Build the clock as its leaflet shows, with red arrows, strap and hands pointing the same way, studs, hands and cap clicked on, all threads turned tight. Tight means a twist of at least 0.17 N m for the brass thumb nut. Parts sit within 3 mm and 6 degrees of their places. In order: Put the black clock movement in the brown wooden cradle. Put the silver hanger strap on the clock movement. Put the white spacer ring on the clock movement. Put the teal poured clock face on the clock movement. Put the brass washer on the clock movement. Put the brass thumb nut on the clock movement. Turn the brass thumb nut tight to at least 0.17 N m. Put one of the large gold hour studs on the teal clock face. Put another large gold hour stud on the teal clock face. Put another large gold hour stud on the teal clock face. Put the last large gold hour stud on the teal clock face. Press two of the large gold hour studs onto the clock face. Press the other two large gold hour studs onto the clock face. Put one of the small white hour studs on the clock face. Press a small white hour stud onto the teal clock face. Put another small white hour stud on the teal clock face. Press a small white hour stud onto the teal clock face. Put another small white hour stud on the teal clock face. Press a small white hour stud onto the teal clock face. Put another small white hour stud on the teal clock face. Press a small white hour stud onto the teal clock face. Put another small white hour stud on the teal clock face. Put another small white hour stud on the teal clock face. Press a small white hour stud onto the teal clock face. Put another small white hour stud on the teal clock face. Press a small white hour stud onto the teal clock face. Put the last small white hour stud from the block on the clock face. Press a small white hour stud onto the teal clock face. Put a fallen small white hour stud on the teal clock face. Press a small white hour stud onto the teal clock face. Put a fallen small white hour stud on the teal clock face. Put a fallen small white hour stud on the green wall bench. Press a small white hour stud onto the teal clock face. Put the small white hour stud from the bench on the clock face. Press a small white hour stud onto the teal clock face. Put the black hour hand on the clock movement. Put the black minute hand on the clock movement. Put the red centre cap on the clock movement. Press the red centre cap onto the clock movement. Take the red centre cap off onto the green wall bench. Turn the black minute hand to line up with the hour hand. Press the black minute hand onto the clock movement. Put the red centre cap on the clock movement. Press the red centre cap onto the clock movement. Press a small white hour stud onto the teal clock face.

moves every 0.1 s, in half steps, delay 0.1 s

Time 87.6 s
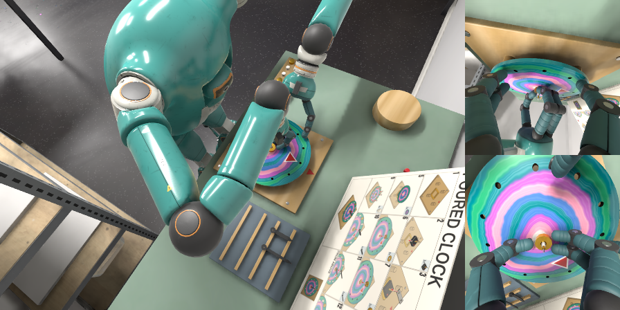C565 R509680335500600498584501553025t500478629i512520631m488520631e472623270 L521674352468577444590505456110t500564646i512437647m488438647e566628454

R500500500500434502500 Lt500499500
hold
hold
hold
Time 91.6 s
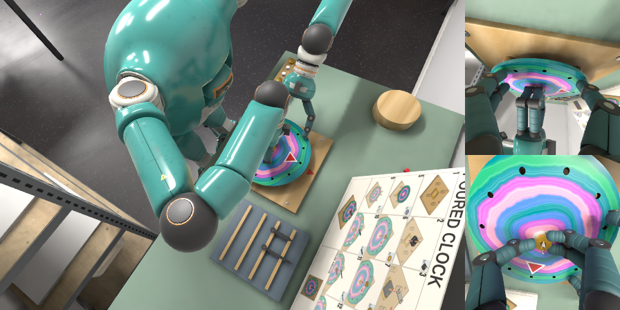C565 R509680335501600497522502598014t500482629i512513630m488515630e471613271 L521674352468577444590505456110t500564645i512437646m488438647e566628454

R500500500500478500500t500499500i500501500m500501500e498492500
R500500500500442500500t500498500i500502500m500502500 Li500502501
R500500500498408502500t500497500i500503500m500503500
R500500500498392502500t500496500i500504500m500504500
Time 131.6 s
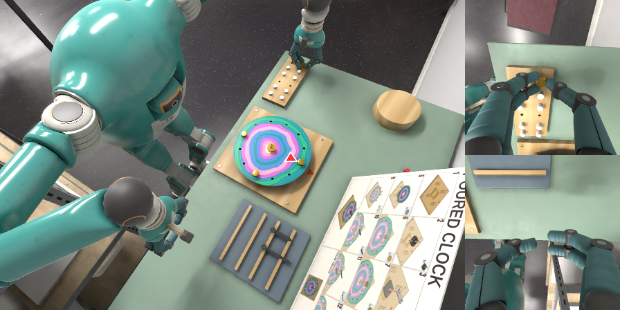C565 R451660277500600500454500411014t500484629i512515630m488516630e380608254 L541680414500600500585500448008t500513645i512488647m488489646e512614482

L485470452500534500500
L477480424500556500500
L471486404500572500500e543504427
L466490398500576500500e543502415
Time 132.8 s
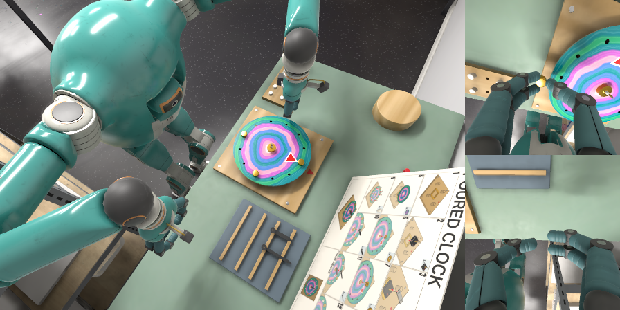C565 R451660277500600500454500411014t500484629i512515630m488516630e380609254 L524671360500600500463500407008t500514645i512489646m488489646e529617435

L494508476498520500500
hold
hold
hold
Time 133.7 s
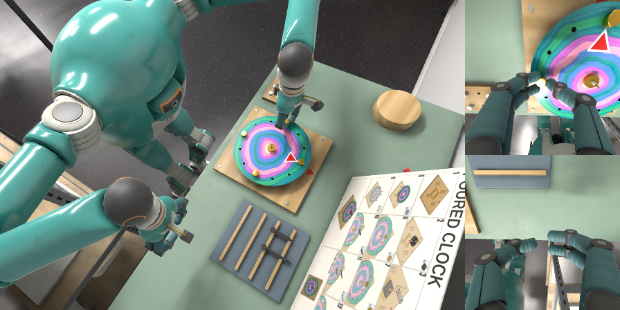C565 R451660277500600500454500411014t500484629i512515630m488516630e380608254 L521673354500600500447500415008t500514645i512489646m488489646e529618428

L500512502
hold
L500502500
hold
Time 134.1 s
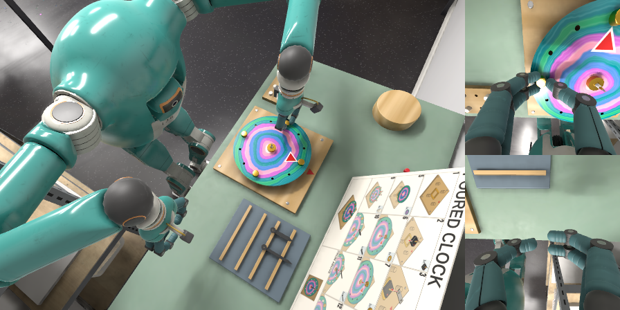C565 R451660277500600500454500411014t500484629i512515630m488516630e380608254 L522674354500600500447500415008t500514645i512489646m488489646e529620429

hold
Lt500496499i500503499m500503499
Lt500500501i500501500m500501500
Lt500502500i500499500m500498500
Lt500503500i500497500m500497500
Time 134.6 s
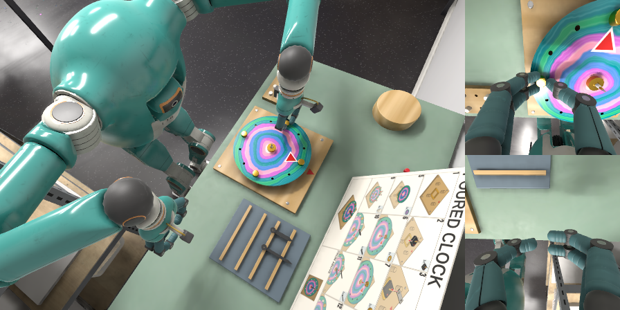C565 R451660277500600500454500411014t500484629i512515630m488516630e380608254 L522674354500600500447500415009t500514646i512488646m488489646e529620428

Lt500504499i500496500m500496500
Li500496500m500496500
Li500496500m500496500
Lt500501500m500497500
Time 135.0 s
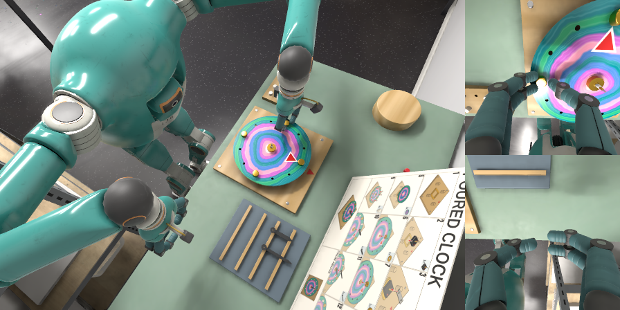C565 R451660277500600500454500411014t500484629i512515630m488516630e380609254 L522675354500600500447500415016t500518645i512485647m488485647e529620428

R508504508 L500496500
R526510522 L500486500
R551516539500502500500 L504478504m500499500
R573524557500504500500e600522487 L510474514
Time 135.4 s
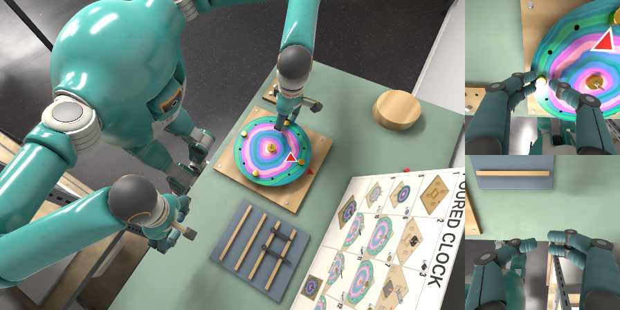C565 R453661279500600500454500411014t500484629i512515630m488516630e384610253 L521673354500600500447500415020t500519645i512482647m488482647e529619428

R585528569500506500500e618524494 L514480522
R589530573500506500500e626528506 L516490524e498486522
R591530573502506500500e624528514 L512498520e498490516
R591530573e618526528 L506498510e500498508
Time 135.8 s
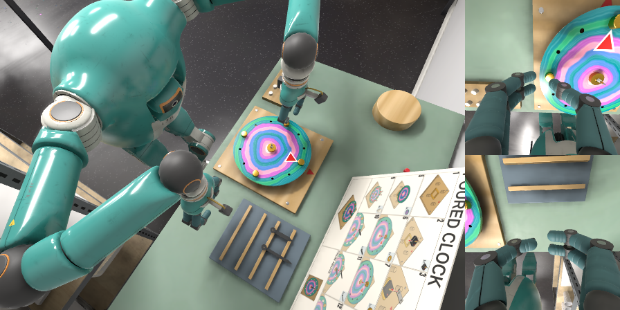C565 R471667293499600500451499413014t500484629i512515630m488516630e408615252 L524669358500600500447500415020t500519645i512482647m488482647e529617432

R585530569500504498500e607522534
R577526563500506498500
R563520551
R542514533
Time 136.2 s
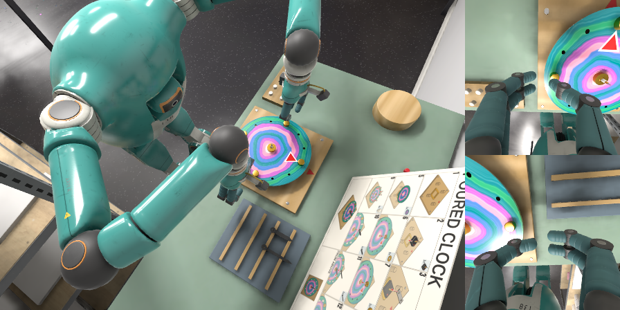C565 R489673308500600500448500415014t500484629i512515630m488516630e432620259 L525669359500600500447500415020t500519645i512482647m488482647e528616434

R524508518
R508504508500502500500
hold
hold
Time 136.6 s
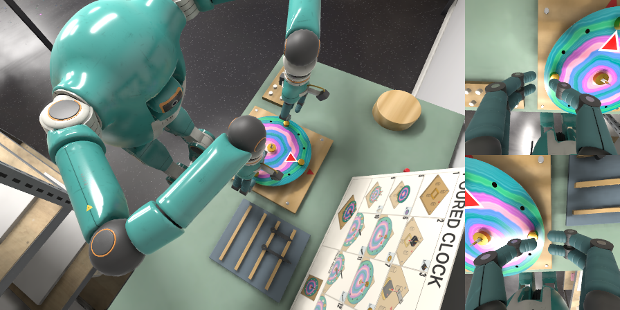C565 R495675313500600500447500415014t500484629i512515630m488516630e439622263 L525669359500600500447500415020t500519645i512482647m488482647e528616434

hold
hold
R502506498 L500510500
R502514496500498498500 L500520500502500500500
R500518496 L500522498
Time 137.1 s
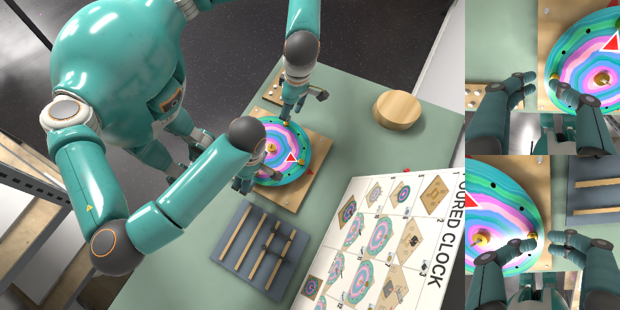C565 R496676312500600500447500415014t500484629i512515630m488516630e439622263 L525671359500600500447500415020t500519645i512482647m488482647e529617434

R500514498 L500516498
L502512502t500502501
hold
Lt500504502
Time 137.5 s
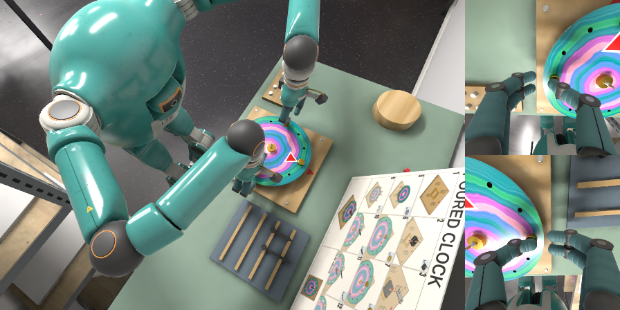C565 R496678312501600500448500415014t500484629i512515630m488516630e439623263 L525672359500600500447500415019t500517644i512482647m488482647e529618433

Rt500499501
R500504498
Rt500499502 Lt500505503
L502512502
R500508498t500499502 L502518502
R500510498 L502526502t500506503
Rt500498502 L502530502
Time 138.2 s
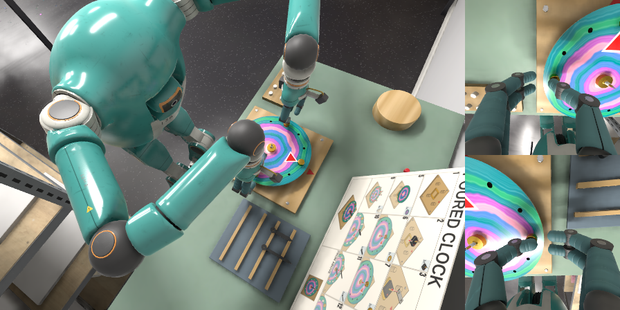C565 R496678312501600500448501415014t500484629i512515630m488516630e439623262 L525672359500600499447499415018t500517645i512482647m488482647e529618434

L502534502t500508503
Rt500498503
Rt500498503 Lt500510504
Lt500511505
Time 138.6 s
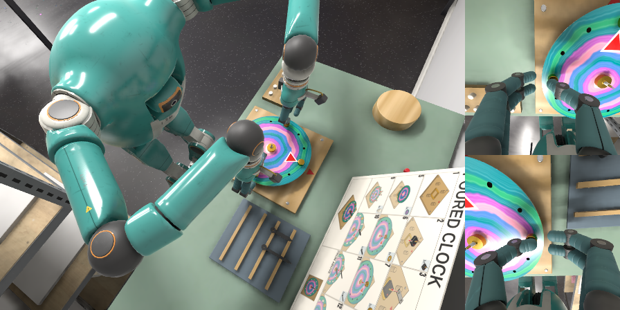C565 R495678312501600500447501415014t500484629i512515630m488516630e439623262 L524673358500600498447498415017t500515643i512482647m488482647e529618434

Lt500512505
Lt500513505
Lt500514505
Rt500497503 Lt500515506
Rt500497504 Lt500515506
R502512498 Lt500516506
R502516498 L502526504
R500524498 L502520504t500516505
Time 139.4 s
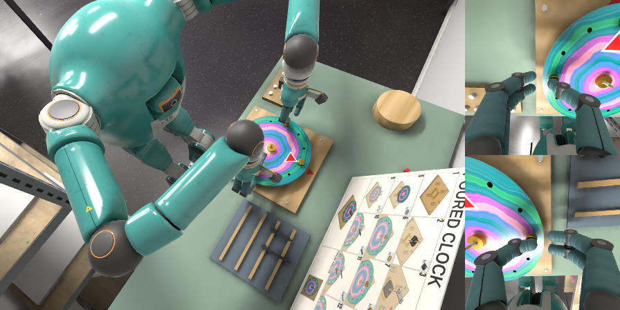C565 R496678312501600500447501415014t500484629i512515630m488516630e439623262 L525672359500600498447498415018t500517644i512482647m488482647e529618434

R500528498t500496504 L502514502t500516505
R500530496t500495505 L500512500504500500500
R498530494 L500512498
R498528494t500493508
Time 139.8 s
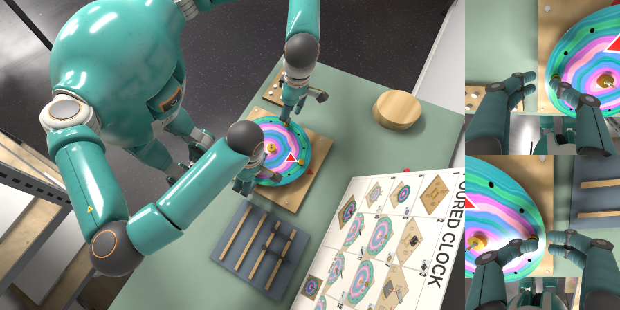C565 R496679313502600501448502415012t500486626i512515630m488516630e439624262 L525672360500600499447499415022t500521646i512482647m488482647e529618434

Rt500492509 L498512496t500512503
Lt500511502
Rt500491510 Lt500510502
Rt500490511
Rt500489511 Lt500509502
Rt500489511
R498524494t500488512 L500510496t500509502
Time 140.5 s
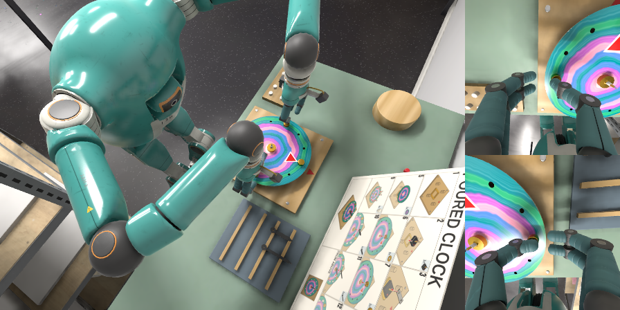C565 R496679313503600501448502415012t500486626i512515630m488516630e438624262 L525672359500600499447499415022t500520646i512482647m488482647e529618434

R498502494t500487512 L500496496t500509502
R498480498 L500484492t500508502
R494482522 L506484476t500502500
R489492548500502502500 L511492456t500494498
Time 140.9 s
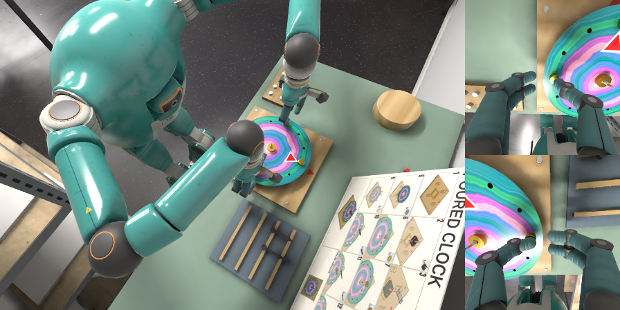C565 R495676312501600500447501415019t500479635i512515630m488516630e438623262 L525671358500600500447500415029t500528648i512482647m488482647e529617433

R481498578t500505495 L519498426t500492498
R477500598t500509492 L525500402
R475502600t500509492e553490545 L526500398500500498500
R479500590 L523500410
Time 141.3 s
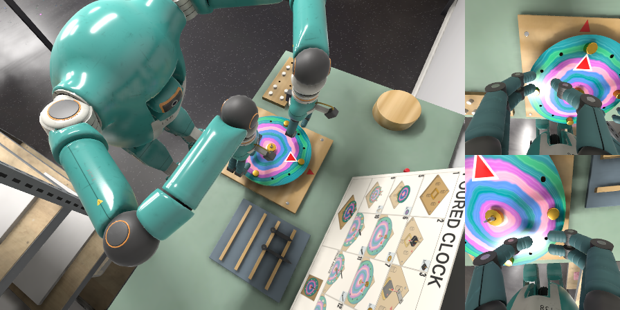C565 R492675327501600500447500415020t500478634i512515630m488516630e446622268 L529669344499600500447500415022t500521646i512482647m488482647e527618418

R483500568 L517500434
R489500542 L511500458
R496502518 L506500480
hold
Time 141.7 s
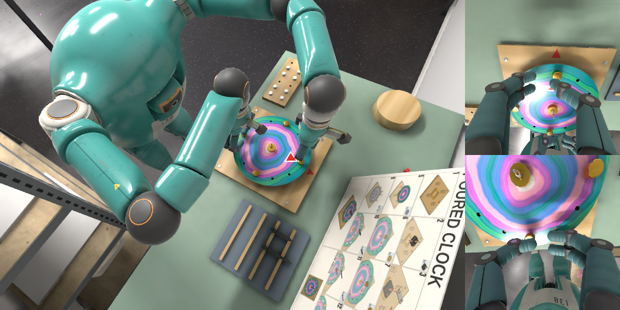C565 R488675342501600500447500415015t500483630i512515630m488516630e454621275 L532669329499600501447500415021t500520646i512482647m488482647e522618402

R500502500
L500502500
hold
hold
hold
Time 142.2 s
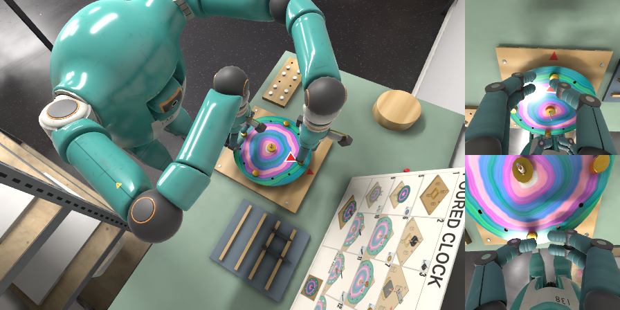C565 R488675343501600500447500415015t500483629i512515630m488516630e454621276 L532669328500600500447500415021t500520646i512482647m488482647e522618402

R500510500 L500512500
R502518500500498502500 L498522502
R502522500 L498528502
R502518500 L500524500
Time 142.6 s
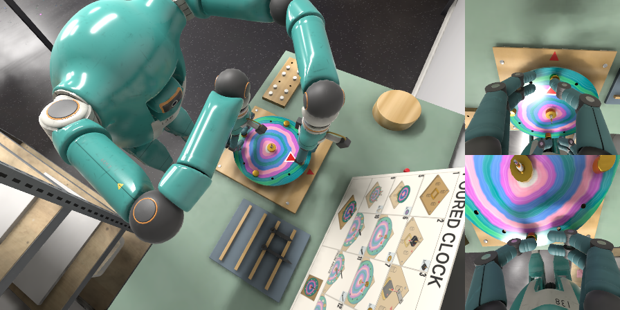C565 R488678343500600500447500415015t500483629i512515630m488516630e454622276 L532672328500600500447500415021t500520646i512482647m488482647e522619402

L502528502
R498512498t500499502 L502534502
L504532504
Rt500499503 Lt500504502
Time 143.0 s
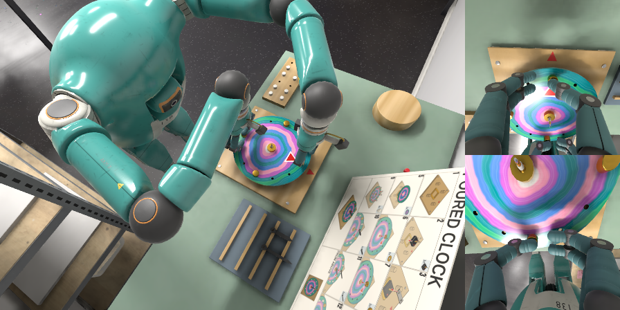C565 R489678343501600500447501415014t500484627i512515630m488516630e455623276 L531673327500600498447498415018t500517643i512482647m488482647e522620402

Lt500505503
Rt500498504 Lt500505504
Lt500506504
Lt500506504
Rt500497504 Lt500507504
Rt500497505
Lt500508505
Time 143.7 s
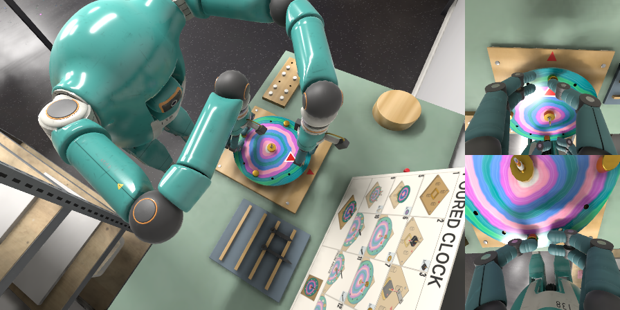C565 R489678343501600501447501415014t500484628i512515630m488516630e454623276 L532673328499600497447497415018t500517644i512482647m488482647e523621403

R500518498 L504524506
R500526498t500496505 L504518506t500509505
R498530496 L504514504
R496532494 L502512502
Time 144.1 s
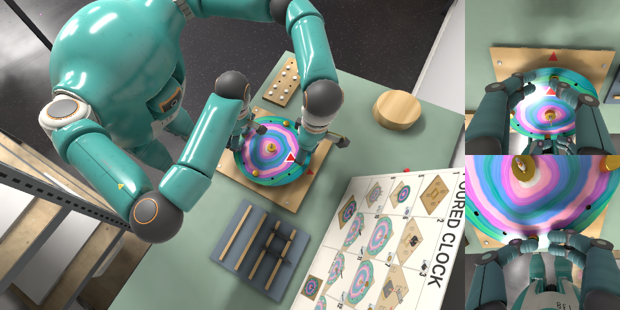C565 R489679344501600501448502415012t500486627i512515630m488516630e454623276 L532672328499600498447498415021t500519646i512482647m488482647e523620403

R496532494t500493508 L502512500t500507502
Lt500506501
Rt500492510
Rt500491510
Rt500490511 Lt500505501
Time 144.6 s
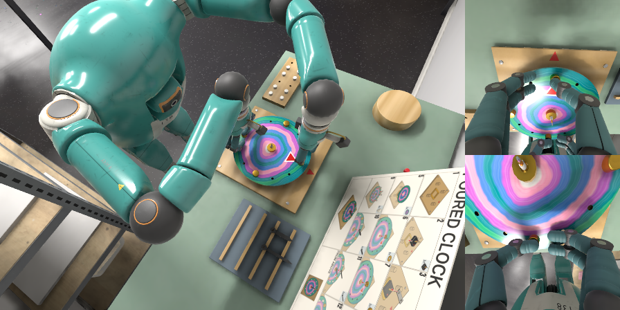C565 R489679344502600502448503415012t500486626i512515630m488516630e454624275 L532672328500600499447499415022t500521647i512482647m488482647e522620402

hold
Rt500489512 Lt500505501
Lt500504501
R496526494t500488512 L500508498
R496504494t500488512 L500496498t500504501
R496480492t500488512 L500484502502498500500
R490474484t500489509 L498478516502486500500t500501500
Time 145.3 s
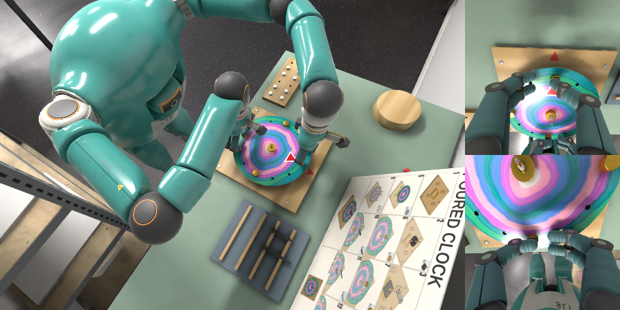C565 R489678343501600501448502415014t500484630i512515630m488516630e454623275 L532672328500600500447500415023t500522647i512482647m488482647e522620402

R482474468t500493504 L493484538500468500500t500497499
R465472441500498500500t500506494 L485496568500442500500t500496499e523486572
R453472415500494500500t500509492 L479504594500418500500e525484598
R445470403t500508492 L476510608500406500500t500498499
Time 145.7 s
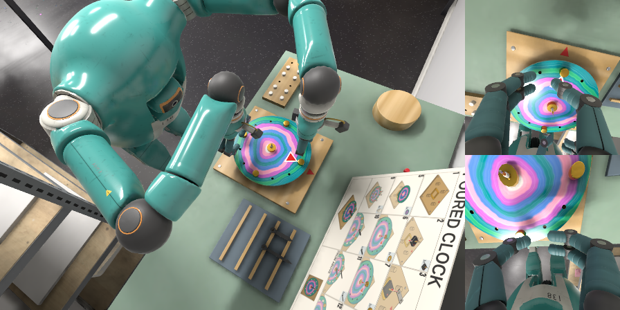C565 R484672336500600501448501415023t500475637i512515630m488516630e448620270 L530669336500600500469500405023t500522646i512482647m488482647e525617411

R445470403498494500500t500504496 L474512610500404500500
R443474401498494502500 L474522612500404502500
R445470401498494502500 L476524610500404502500
R451472411e390478470 L477526598500412502500
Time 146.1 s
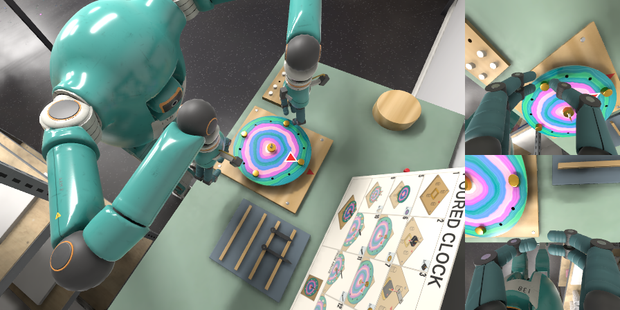C565 R472665314500600500452501412015t500483630i512515630m488516630e425616256 L525671360501600500538499408021t500520645i512482647m488482647e528615435

R457478423500496500500e404480483 L481524586502424502500
R469484442e426484491 L487516562502446502500
R479490464e456492497 L491512538500466502500
R492494482 L496506518500482502500
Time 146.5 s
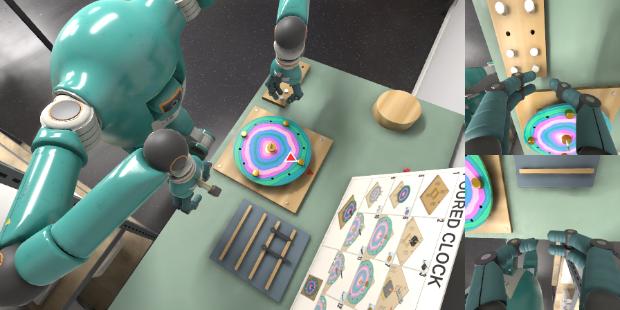C565 R463660298500600501454501411015t500483630i512515630m488516630e404612252 L521676378500600500581500441021t500520645i512482647m488482647e526615453

hold
hold
hold
R500502500
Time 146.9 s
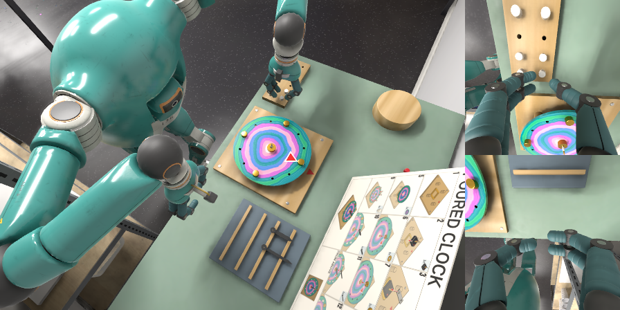C565 R462659295500600501454501411015t500483630i512515630m488516630e401612252 L521676381500600500585500448021t500520645i512482647m488482647e526615455

hold
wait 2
L502512500
L502524500500502500500
L500526500
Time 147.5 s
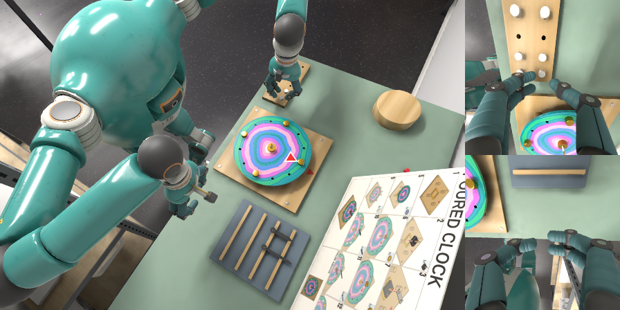C565 R462659295500600501454501411015t500483630i512515630m488516630e401612252 L521677381500600500585500448021t500520645i512482647m488482647e526616455

L498522500e500500498
Re502500500 L500512500e502498500
hold
hold
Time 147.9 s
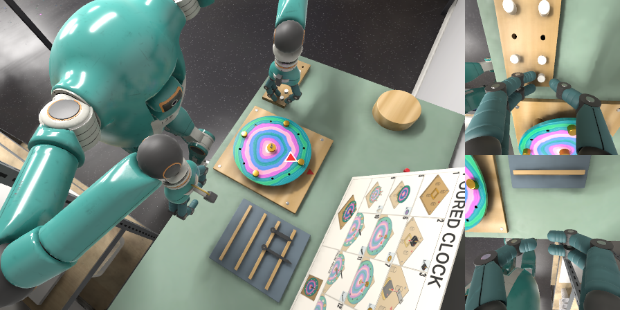C565 R462659295500600501454501411015t500483630i512515630m488516630e401611252 L521681381500600500585500447021t500520645i512482647m488482647e526616455

L500500500
Lt500496500i500503500m500504500
Li500504500
Lt500496500i500504500m500505500
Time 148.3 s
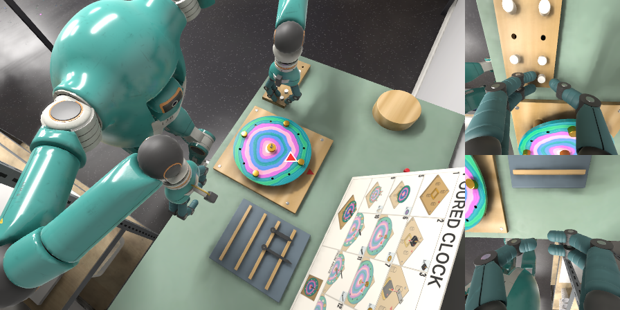C565 R462659295500600501454501411015t500483630i512515630m488516630e401612252 L521682381500600500585500447019t500519645i512483646m488482646e526617455

Lt500501500i500504500m500505500
Lt500501500i500504500m500504500
Li500505500m500505500
Li500505500m500505500
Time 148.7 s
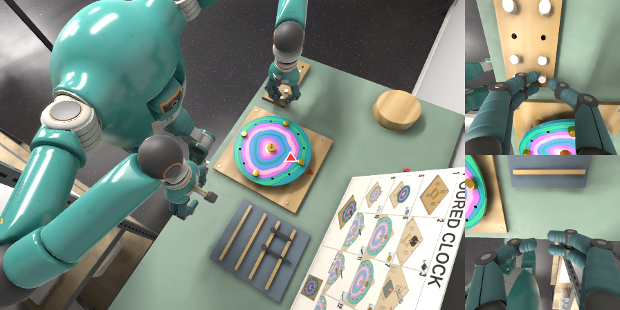C565 R462659295500600501454501411015t500483630i512515630m488516630e401612252 L521682381500600500585500447013t500517645i512487646m488488646e526617455

Li500499500m500505500
Lm500505500
Lt500498499i500502499m500501499
Lt500495498i500506498m500502498
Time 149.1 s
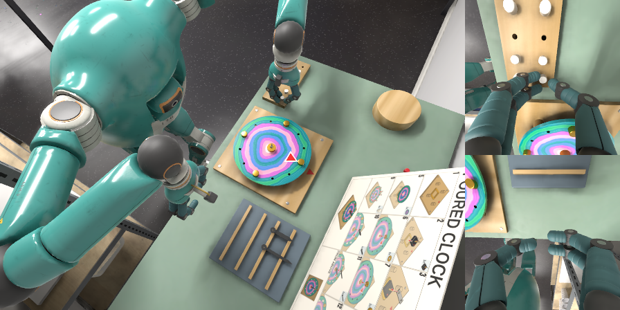C565 R462660295500600501454501411015t500483630i512515630m488516630e401612252 L521681381500600500585500447010t500518645i512488647m488493647e526617455

Lt500494498
L500500500i500505499
L500492500
L500482498500502500500t500499500i500503499m500499501
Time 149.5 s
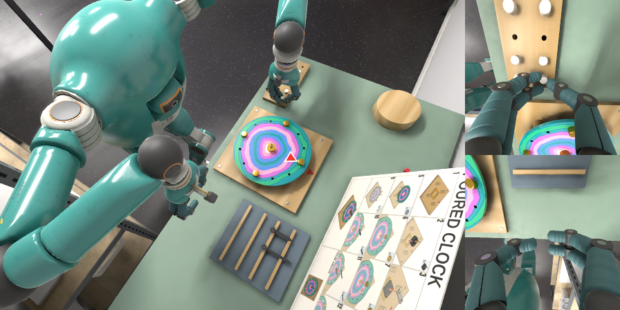C565 R462660295500600501454501411015t500483630i512515630m488516630e401612252 L521682381500600500585500447004t500514644i512491646m488495645e526617455

L500472484500510498500t500501500
L499466466500524500500t500500501
L499464434500546500500t500499500
L501466406500564500500i500502500
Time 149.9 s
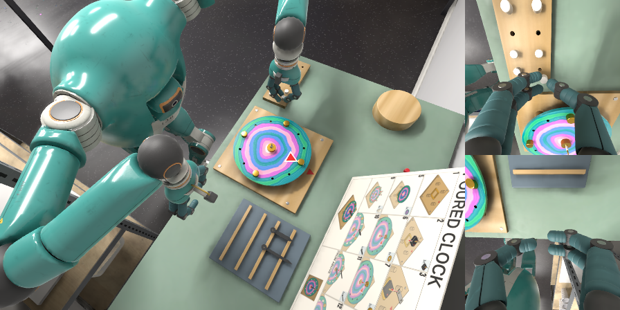C565 R462659295500600501454501411015t500483630i512515630m488516630e401612252 L521676377500600500580500440006t500515645i512491646m488494646e526615452

L498470390502574500500t500497499
L496474390500576500500e498492386
L496486388500578498500i500503499m500501500
R500500500500498500500 L498498390498578498500
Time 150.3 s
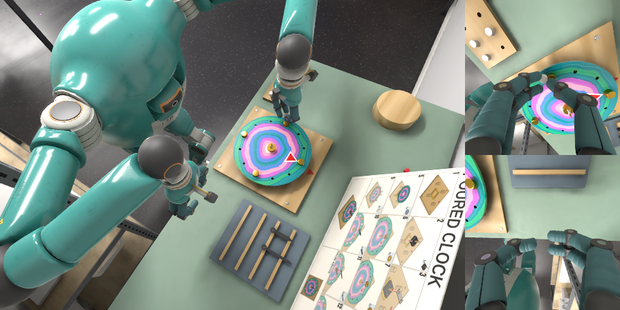C565 R462660295500600501454501411015t500483630i512515630m488516630e401612252 L520669355499600501539501408005t500515645i512491647m488494646e528614429

R500502500 L498508392500578500500i500504499
L498506392500576500500t500497499i500505498m500501500
L496504396498572498500
L499504406498566498500t500496499i500505498m500502499
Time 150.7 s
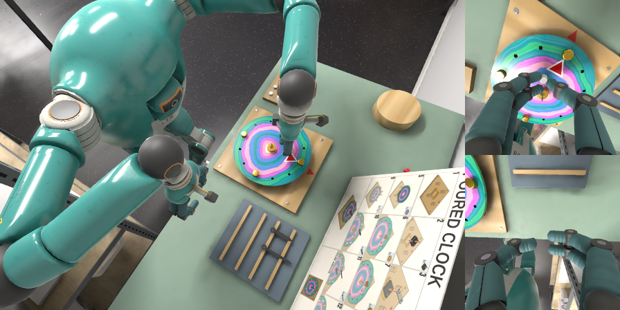C565 R462660295500600501455500411015t500483630i512515630m488516630e401612252 L520670332499600501483501401005t500515645i512491647m488495646e523617405

L499508432498548500500
L501510460500530500500
L504506484498514498500
L502502496t500498500i500504499m500499501
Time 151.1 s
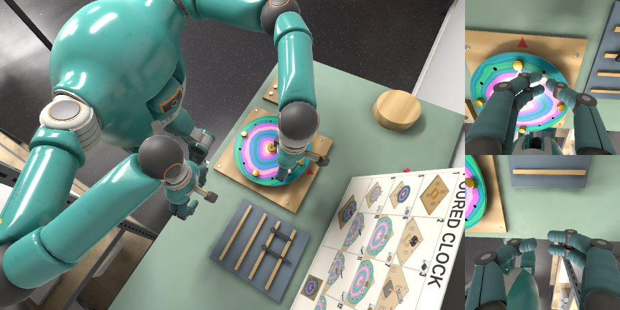C565 R462660295500600501455501411015t500483630i512515630m488516630e401612252 L519671316499600501448500414003t500514645i512491647m488497645e516619390

Lt500498499
hold
hold
L500508502
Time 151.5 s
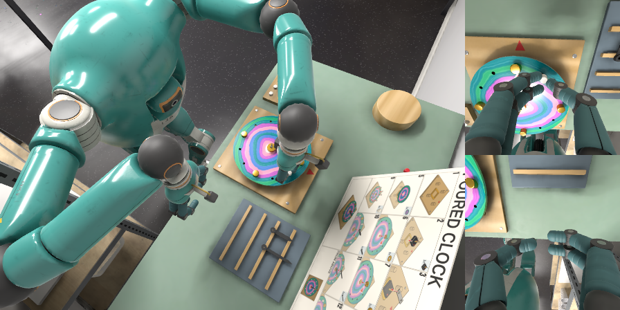C565 R462660295500600501455501411015t500483630i512515630m488516630e401611252 L519671316500600500447500415004t500514645i512491647m488496646e516619390

L500514504
L500516504
L500514502
hold
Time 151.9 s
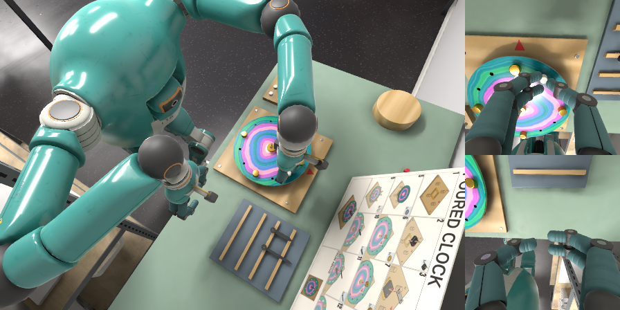C565 R462660295500600501455501411015t500483630i512515630m488516630e401612252 L519674316500600500447500415004t500514645i512491647m488496646e516620391

hold
hold
Lt500499500i500502499
Lt500500499i500501500
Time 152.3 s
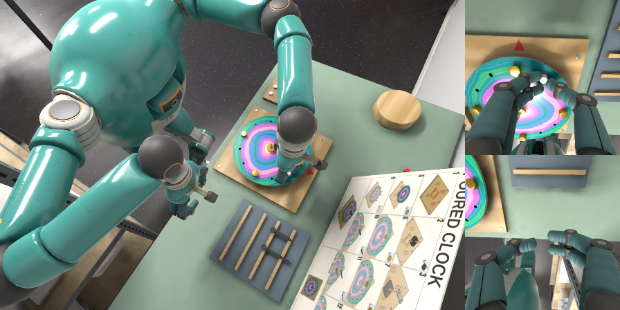C565 R462660295500600501455501411015t500483630i512515630m488516630e401611252 L519675316500600500447500415004t500514645i512491647m488496646e516620391

Lt500502500i500499500m500498500
Lt500503500i500497500m500497500
Lt500504500i500496499m500495500
Lt500504500i500496500
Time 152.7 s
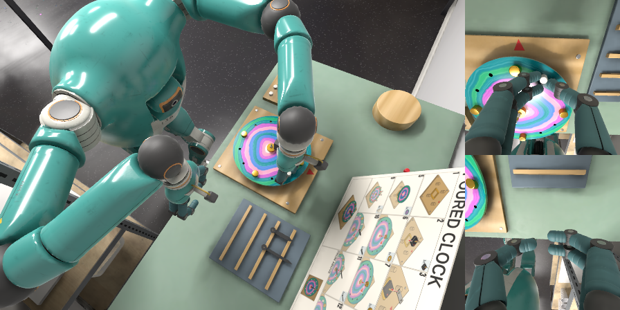C565 R462660295500600501455501411015t500483630i512515630m488516630e401612252 L519675316500600500447500415007t500516645i512490647m488494646e516620391

Lt500501500i500494500m500493500
Lt500499501i500496500m500493501
L500496500m500494501
L500486500
